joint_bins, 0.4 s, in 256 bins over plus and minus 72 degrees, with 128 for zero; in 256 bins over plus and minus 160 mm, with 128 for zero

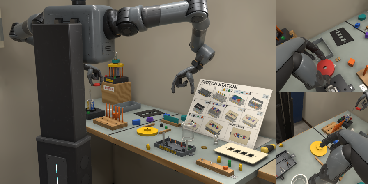R joints 52 99 -78 106 135 -70 -83, 353 -393 243, -32 -5 -95, 0 100 -5, 53, tips 17 -1 124, 28 94 125, 6 44 75, -13 40 66. L joints 33 79 -59 115 79 -31 19, 512 222 211, -18 -26 -95, -88 46 4, 23, tips 16 -21 123, 26 -74 125, 6 -45 63, -14 -42 56. Torso joints 895. Base. Camera -1152 -834 581, 89 41 -21, 42 -91 -1

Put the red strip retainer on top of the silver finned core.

128 128 128 128 128 128 128 142 128 128 128 128 128 128 128 128 128 128 128 128 128 132 130 126 141 126 114 23 128 134 129 129 122 129 128 128 129 128 128 129 128 128 128 128
